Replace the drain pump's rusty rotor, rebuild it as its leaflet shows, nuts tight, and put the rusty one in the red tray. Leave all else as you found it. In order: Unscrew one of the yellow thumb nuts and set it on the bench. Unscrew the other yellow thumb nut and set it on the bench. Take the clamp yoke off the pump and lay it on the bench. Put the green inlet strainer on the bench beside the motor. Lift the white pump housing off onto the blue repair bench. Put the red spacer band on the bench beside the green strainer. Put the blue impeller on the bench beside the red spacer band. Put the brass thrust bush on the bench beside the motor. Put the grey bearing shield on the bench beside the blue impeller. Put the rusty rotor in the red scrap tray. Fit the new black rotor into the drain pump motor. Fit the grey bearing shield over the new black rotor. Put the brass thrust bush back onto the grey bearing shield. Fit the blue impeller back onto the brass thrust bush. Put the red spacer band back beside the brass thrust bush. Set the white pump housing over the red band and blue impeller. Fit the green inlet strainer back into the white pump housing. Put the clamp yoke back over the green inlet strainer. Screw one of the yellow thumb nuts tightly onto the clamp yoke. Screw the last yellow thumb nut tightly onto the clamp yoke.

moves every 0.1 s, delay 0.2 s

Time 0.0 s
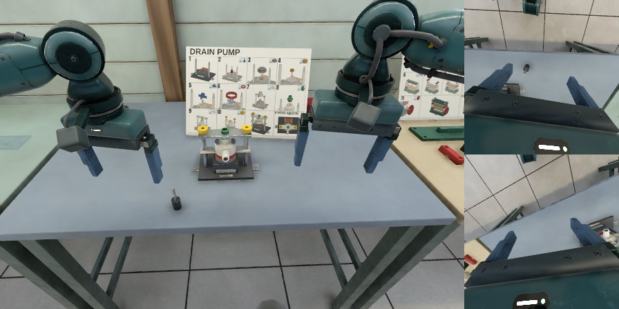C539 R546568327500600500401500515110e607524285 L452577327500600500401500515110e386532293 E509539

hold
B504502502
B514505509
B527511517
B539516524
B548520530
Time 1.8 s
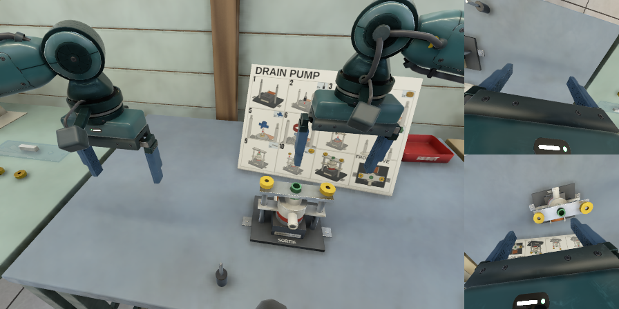C539 R546568327500600500401500515110e607524285 L452577327500600500401500515110e386533294 E509539

hold
R500501499500505500500 L487492505
R499501498500510500460 L472484510
R498502497500513500460 L460483514
R499503498500515500460 L456486515
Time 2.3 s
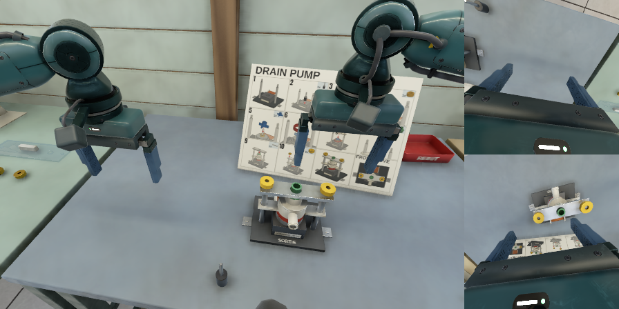C539 R545568326500600500402500518110e607524285 L450575327500600500401500515110e385532292 E509539

R500504498500516500460 L461490514
R499504498500515500462 L470493511
R499506499500511501500 L484497506
R500507499500510501500 L495499501
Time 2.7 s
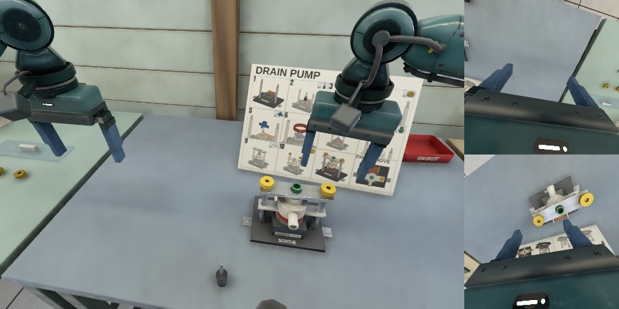C539 R545569325500600500408500539079e607524285 L433569333500600500401500515110e380534285 E509539

R501505500500524500500 L500500500
R500502500500541500500e498492499
R499500500500549500500
R500499500499550500500
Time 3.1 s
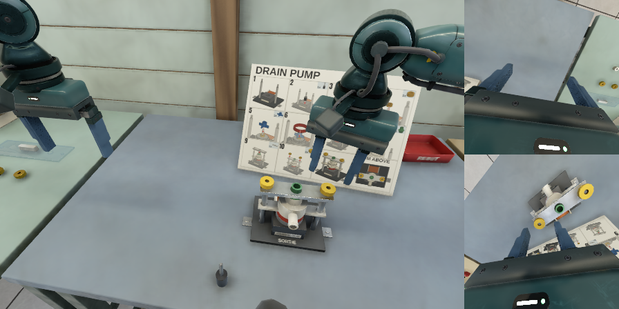C539 R545572325500600500420500560050e608524284 L428568335500600500401500515110e379534283 E509539

R501500500499550500500
R500500500500551500500
R500500500500551500500
R500500500500551500500e499491497
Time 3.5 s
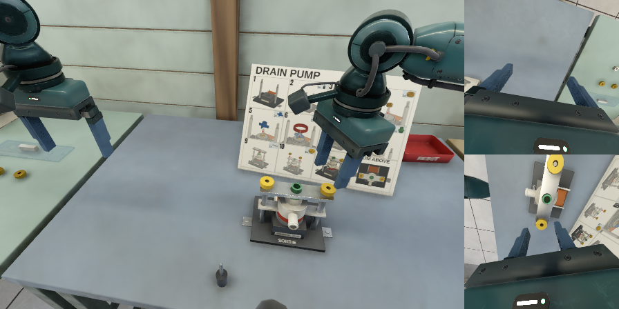C539 R545572325500600500482500598050e607521284 L428568335500600500401500515110e379534283 E509539

R500500500500551500500
R500500500500551500500
R500500500500551500500
R500500500500551500500e498491498
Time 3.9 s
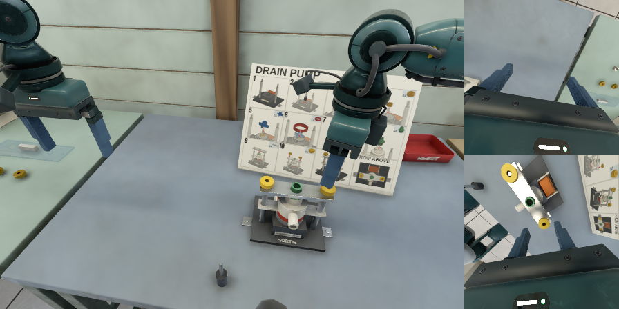C539 R545572325500600500556500583050e607518283 L428568335500600500401500515110e379534283 E509539

R500499500500550500500
R500500500500550500500
R500500500500551500500e497490497
R500500500500550500500
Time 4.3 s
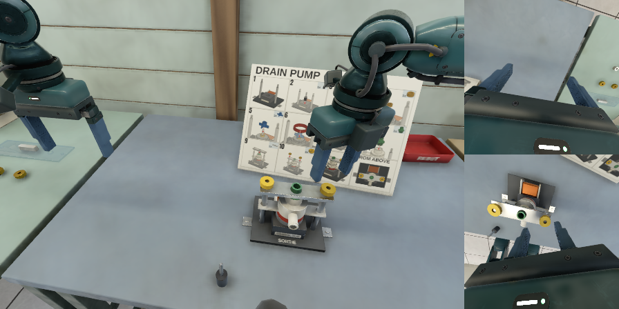C539 R545572325500600500598500521050e606515282 L428568335500600500401500515110e379534283 E509539

R500500500499550500500
R500500500499547500500
R500499501500530500500
R500500500500511500500
